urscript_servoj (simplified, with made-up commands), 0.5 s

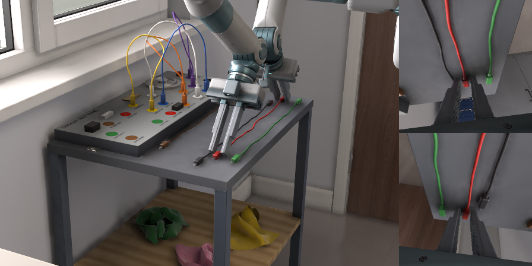R joints 92 17 -130 113 81 -94 9, 473 -249 799, 0 -66 -75, 100 -1 0, 19. L joints 93 9 -131 108 86 -91 10, 479 191 798, 1 65 -76, -100 1 0, 19. Torso joints 698. Base. Camera -82 1503 1394, 39 -84 -36, -90 -43 1
right: servoj([1.6033, 0.3026, -2.2767, 1.9723, 1.4092, -1.6374, 0.1594])
right: rq_move(217)
left: servoj([1.6246, 0.1497, -2.2910, 1.8902, 1.5038, -1.5832, 0.1666])
left: rq_move(217)
set_torso([0.698])
set_base([0.000, 0.000, 0.0000])

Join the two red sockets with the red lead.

right: servoj([1.6287, 0.3330, -2.2562, 2.0123, 1.4098, -1.6294, 0.1999])
right: rq_move(255)
left: servoj([1.6527, 0.1827, -2.2700, 1.9330, 1.5008, -1.5672, 0.1796])
left: rq_move(255)
set_base([0.000, 0.000, -0.0002])
